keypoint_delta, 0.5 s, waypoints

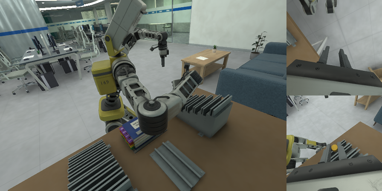R 165 382 666, -11 59 80, 99 -1 14, 21. L 121 362 1005, -1 100 0, 2 0 100, 32. Base. Camera 544, -6 54 84, 99 11 0

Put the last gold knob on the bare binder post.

R499500499521500503480500498 L501500498 B500500373
